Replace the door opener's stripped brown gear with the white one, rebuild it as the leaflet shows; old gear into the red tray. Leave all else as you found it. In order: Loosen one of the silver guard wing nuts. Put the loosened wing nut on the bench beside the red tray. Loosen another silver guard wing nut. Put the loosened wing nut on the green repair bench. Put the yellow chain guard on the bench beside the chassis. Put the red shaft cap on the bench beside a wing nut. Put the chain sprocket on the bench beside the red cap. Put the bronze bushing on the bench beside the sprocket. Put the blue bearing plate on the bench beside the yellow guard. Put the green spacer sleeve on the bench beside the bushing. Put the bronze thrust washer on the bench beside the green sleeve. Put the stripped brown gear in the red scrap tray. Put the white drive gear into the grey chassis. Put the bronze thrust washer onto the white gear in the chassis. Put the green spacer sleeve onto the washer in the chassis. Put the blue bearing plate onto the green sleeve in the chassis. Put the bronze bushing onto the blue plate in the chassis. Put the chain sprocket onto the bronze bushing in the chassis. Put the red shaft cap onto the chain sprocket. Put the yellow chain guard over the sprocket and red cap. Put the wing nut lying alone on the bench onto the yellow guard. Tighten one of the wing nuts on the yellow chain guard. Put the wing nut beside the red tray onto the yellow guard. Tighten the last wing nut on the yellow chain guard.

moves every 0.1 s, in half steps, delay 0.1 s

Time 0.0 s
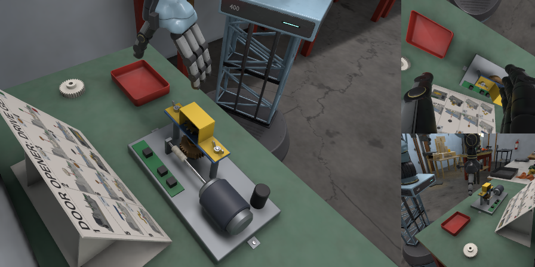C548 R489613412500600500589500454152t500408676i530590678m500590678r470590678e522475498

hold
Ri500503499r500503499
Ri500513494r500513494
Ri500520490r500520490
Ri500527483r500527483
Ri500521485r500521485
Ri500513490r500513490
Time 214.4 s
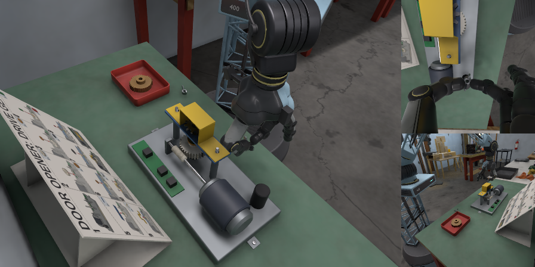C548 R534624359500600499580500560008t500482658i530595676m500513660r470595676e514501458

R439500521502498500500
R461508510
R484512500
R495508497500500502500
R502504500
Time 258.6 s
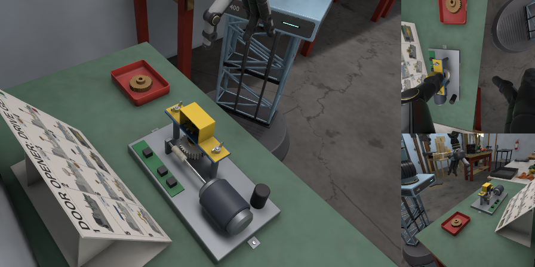C548 R525599422487598489578517560110t500433676i530622659m500566678r470622659e560463520

hold
hold
hold
hold
hold
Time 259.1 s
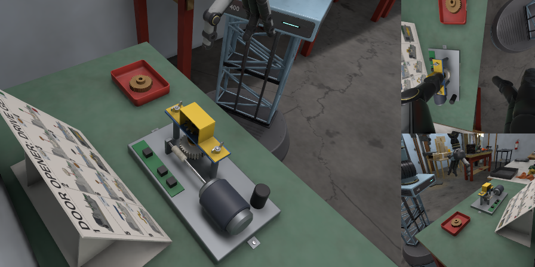C548 R525599422487598489578517560110t500433676i530622659m500566678r470622659e560463520

done
